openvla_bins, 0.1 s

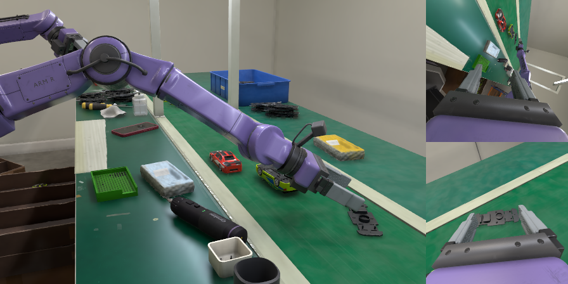R 279 102 808, 88 48 9, -7 31 -95, 90. L -376 -228 1172, 68 67 -29, 45 -70 -56, 64. Camera 419, -1 -95 -31

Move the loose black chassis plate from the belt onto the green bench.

128 128 128 128 128 128 245 128 128 128 128 128 128 173
